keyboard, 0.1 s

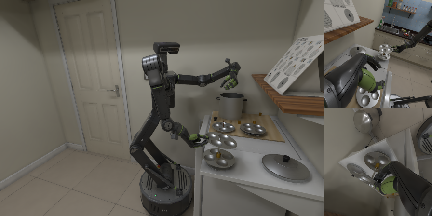R 212 442 733, 100 -6 2, 6 100 3, 0, tips 14 40 124, 23 52 125, 6 52 124, -11 43 56, -22 42 51. L 440 270 1162, -71 68 -18, -24 1 97, 38, tips 15 -20 124, 23 -73 125, 6 -73 125, -10 -40 66, -21 -39 59. Base. Camera 1450, -1 34 94, 100 4 0

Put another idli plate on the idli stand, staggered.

R> f3 j1
